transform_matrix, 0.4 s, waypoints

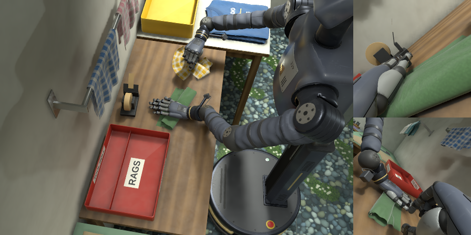R 427 -319 876, 19 53 -82, 28 77 57, 10, tips 15 29 124, 15 65 126, 7 43 75, -10 40 66, -21 39 60. L 514 -132 737, 44 -11 -89, -87 20 -46, 30, tips 55 -104 74, 27 -144 97, 4 -153 102, -17 -144 98, -40 -123 85. Base. Camera 427 765 2099, 3 -54 -84, -99 -10 3
right matrix: -0.940 0.281 0.193 0.427 0.340 0.775 0.533 -0.319 0.000 0.567 -0.824 0.876; gripper: 0.010; thumb: 0.015 0.029 0.124; index: 0.015 0.065 0.126; middle: 0.007 0.043 0.075; ring: -0.010 0.040 0.066; little: -0.021 0.039 0.060
left matrix: -0.227 -0.866 0.445 0.514 -0.974 0.201 -0.106 -0.132 0.003 -0.457 -0.889 0.737; gripper: 0.030; thumb: 0.055 -0.104 0.074; index: 0.027 -0.144 0.097; middle: 0.004 -0.153 0.102; ring: -0.017 -0.144 0.098; little: -0.040 -0.123 0.085
base: 0.000 0.000 0.000

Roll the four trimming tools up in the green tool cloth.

right matrix: -0.940 0.281 0.192 0.427 0.340 0.775 0.533 -0.319 0.001 0.567 -0.824 0.876; index: 0.016 0.065 0.125; middle: 0.007 0.044 0.075; ring: -0.011 0.040 0.066
left matrix: -0.226 -0.865 0.448 0.518 -0.974 0.203 -0.101 -0.132 -0.003 -0.459 -0.888 0.735; gripper: 0.029; thumb: 0.053 -0.105 0.074
